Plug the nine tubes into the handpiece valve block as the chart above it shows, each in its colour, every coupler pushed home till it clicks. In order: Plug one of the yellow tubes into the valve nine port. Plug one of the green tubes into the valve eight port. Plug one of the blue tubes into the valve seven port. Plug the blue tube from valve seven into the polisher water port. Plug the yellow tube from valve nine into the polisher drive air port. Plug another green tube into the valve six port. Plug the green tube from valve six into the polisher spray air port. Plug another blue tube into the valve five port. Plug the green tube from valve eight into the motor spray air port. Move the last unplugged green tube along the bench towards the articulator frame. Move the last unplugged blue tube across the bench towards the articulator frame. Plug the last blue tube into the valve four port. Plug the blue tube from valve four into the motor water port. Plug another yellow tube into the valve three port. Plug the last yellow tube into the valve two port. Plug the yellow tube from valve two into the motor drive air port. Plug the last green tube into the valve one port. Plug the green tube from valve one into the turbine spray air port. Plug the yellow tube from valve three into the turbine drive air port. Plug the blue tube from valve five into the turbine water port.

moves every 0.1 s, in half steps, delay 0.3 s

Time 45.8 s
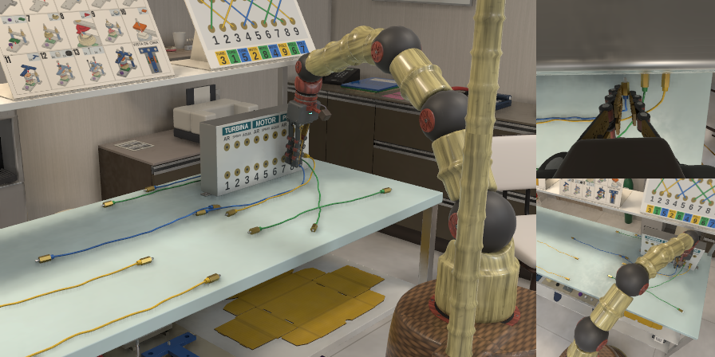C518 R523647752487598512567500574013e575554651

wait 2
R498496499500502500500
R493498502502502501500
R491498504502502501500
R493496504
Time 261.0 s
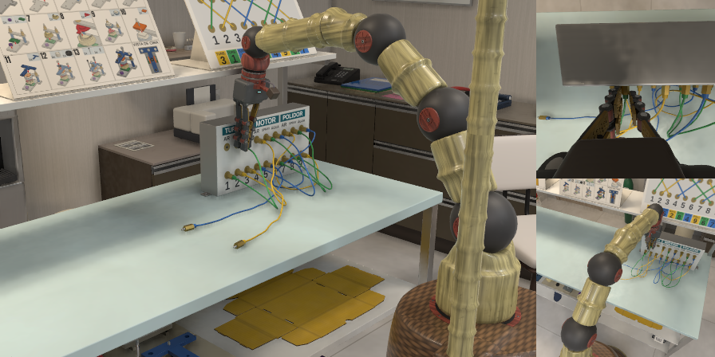C518 R487627720488599511567500574013e562547633

hold
R495496503
R503496497
R504496495
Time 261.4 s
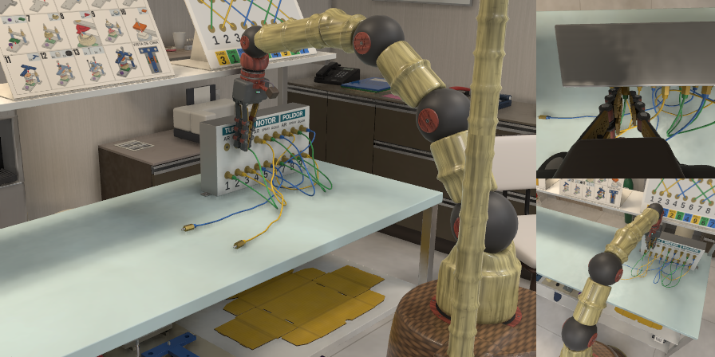C518 R487627720488599510567500574013e561547634

hold
hold
R503494497499500502510
hold
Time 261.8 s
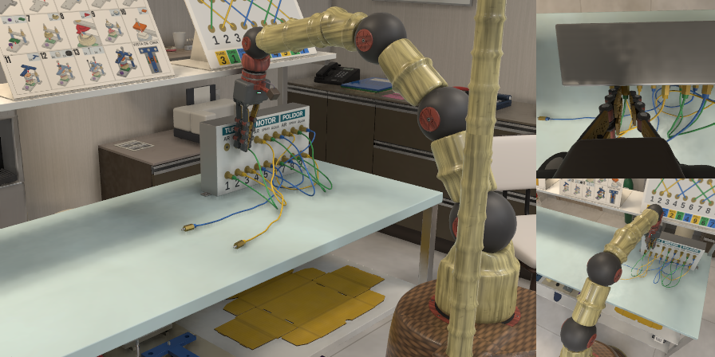C518 R487627720487598512567500574013e563545632

hold
hold
hold
hold
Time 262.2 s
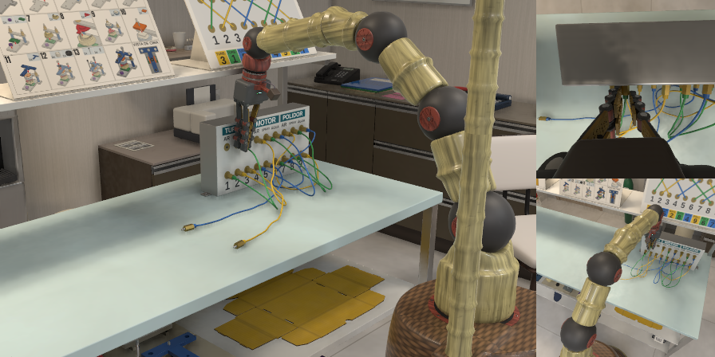C518 R487627720486598512567501574013e564545632

hold
hold
hold
hold
R505496497
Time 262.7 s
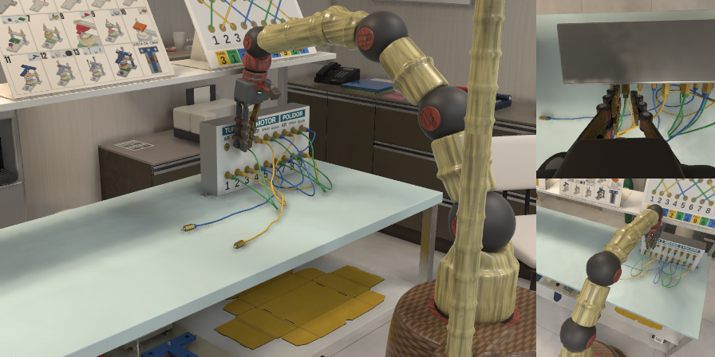C518 R487626720486598512567501574023e564545631

R508492492
R517484482
R526472472500498500500
R530464459501494498521
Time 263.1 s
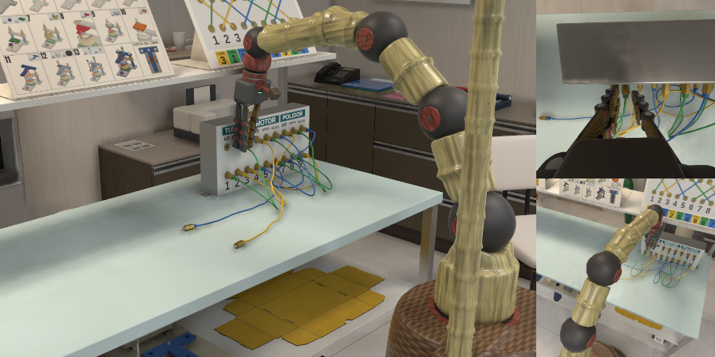C518 R487627720486598512567501574023e564545631

R527460447501486498500
R518470435499478498500
R506484425498470499500
R500498419499462498500
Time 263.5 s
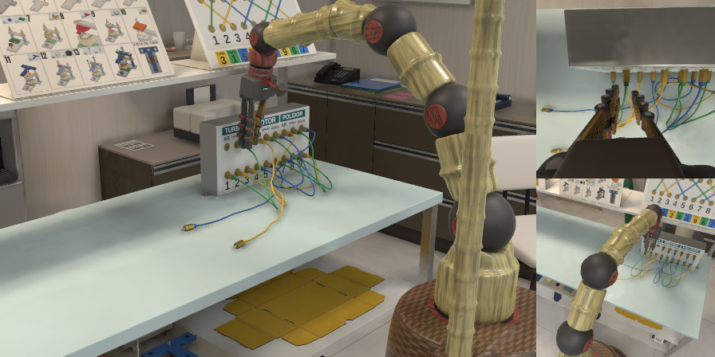C518 R492621713486598512565500576023e570538624

R496502418499460498500
R496506418499460498500
R498514418499460498500
R497524420497458497500
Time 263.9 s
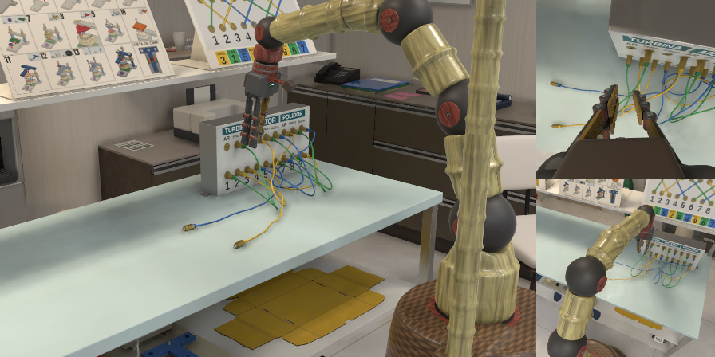C518 R493619700485598509549500587031e573534617

R496528424497458497500
R498536427499458498500
R498536427499460498500
R500536427498460499500
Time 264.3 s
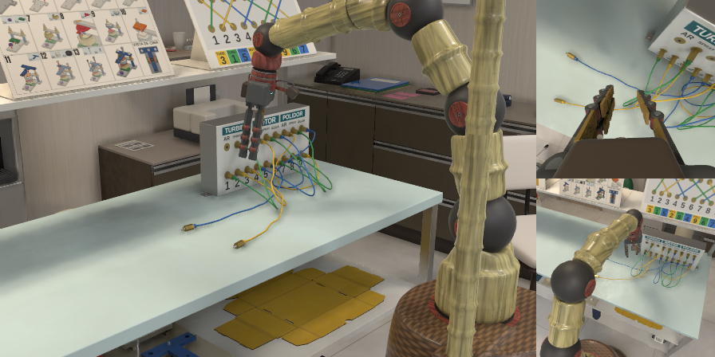C518 R492623682485599503518500598044e576530608

R500536427498460499500
R500538427501458498500
R498534427501458498500
R498534425501460498500
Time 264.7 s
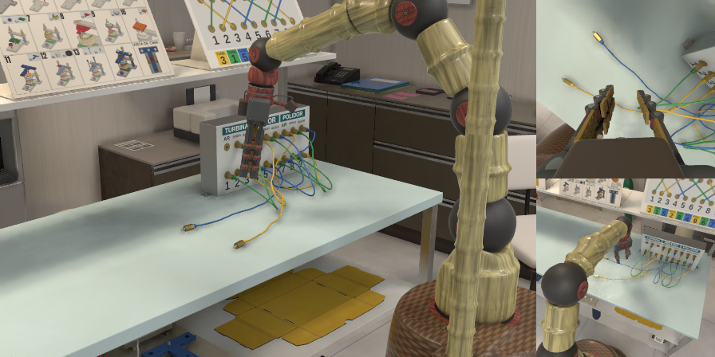C518 R491630668486599499493500600044e577529604

R496528424501460498500
R499528423499460498500
R499526423499460498500
R498524425500458500500
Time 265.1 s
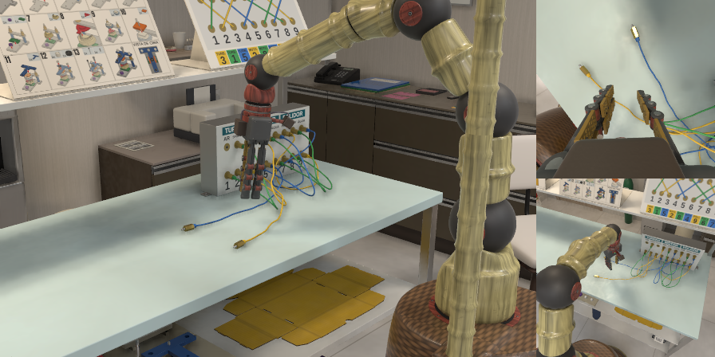C518 R490638653488599496464499593044e578529600

R499526429500458500500
R500528442500460500500
R501530459501464498500
R500526477500472500500
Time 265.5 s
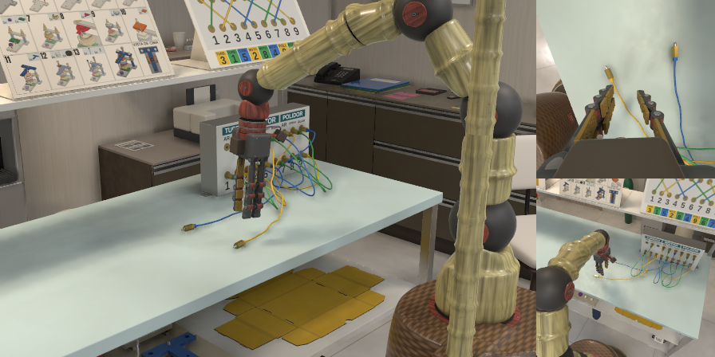C518 R489644637491599494438500579044e577529595

R503518490500480500500
R502510499500488500500
hold
hold
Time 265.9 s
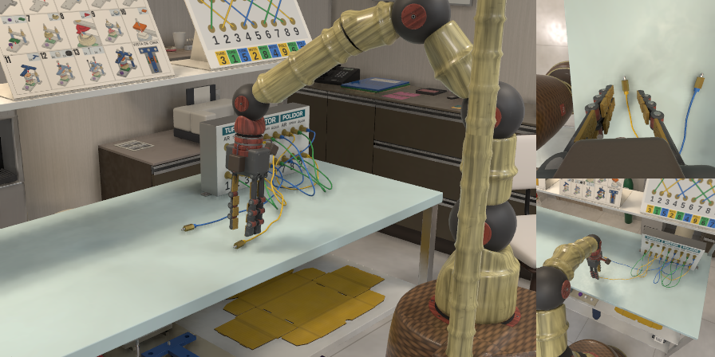C518 R489652628494600492419500559044e575530594

hold
hold
hold
R504496501
R503496503
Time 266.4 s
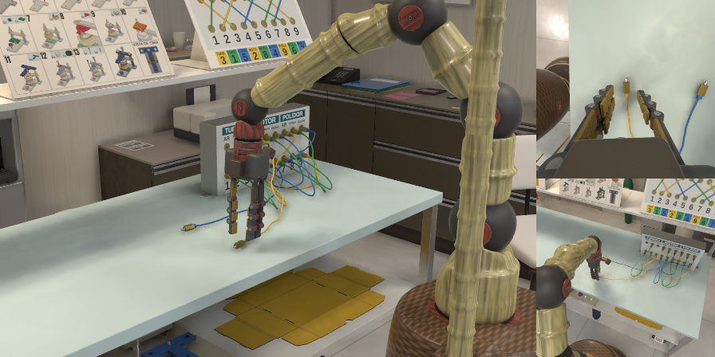C518 R489653628495600492417500556044e574531594

hold
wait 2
R504502501500502500480
R503508503
R503514503
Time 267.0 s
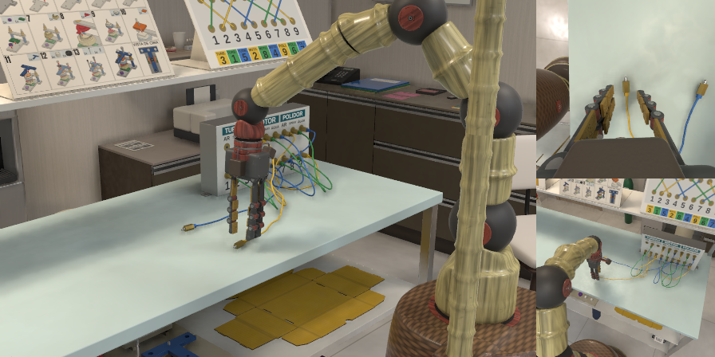C518 R489653628495600492417500556044e574531594

R501518502499502502500
R502518501
R504516501
R502510501
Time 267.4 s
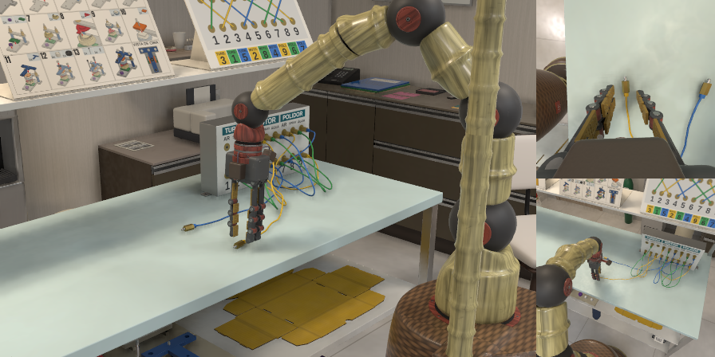C518 R489656629495600492418500557036e573531595

R502506501
R502504499500500500476
hold
hold
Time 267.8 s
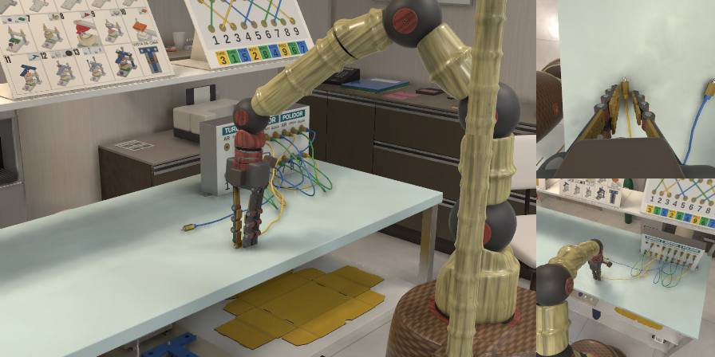C518 R489658629494600492418500558024e572532595

hold
hold
hold
hold
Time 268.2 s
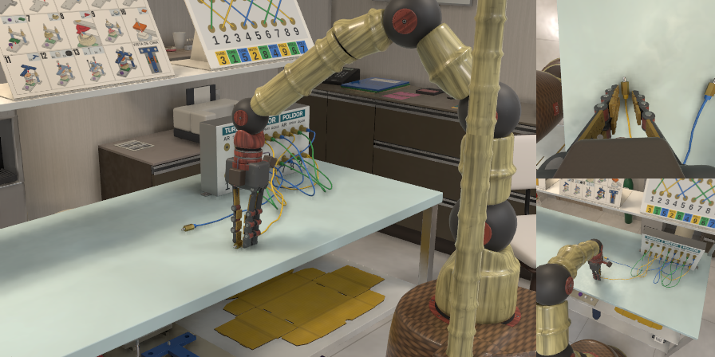C518 R489658629495600492418500558023e571532596

hold
hold
hold
hold
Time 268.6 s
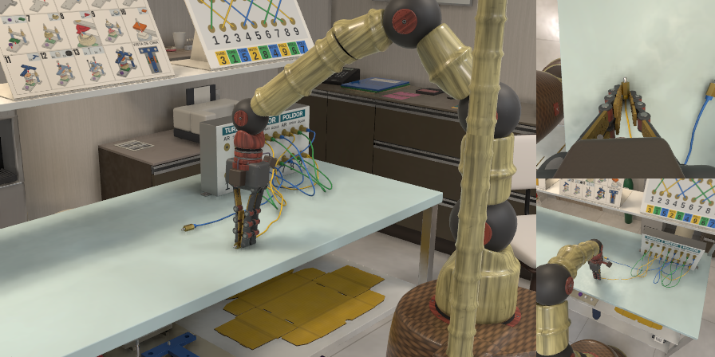C518 R489658628495600492418501558014e571532596

hold
R504494501
R504484501
R504470507499504502500
R505460518500508500500
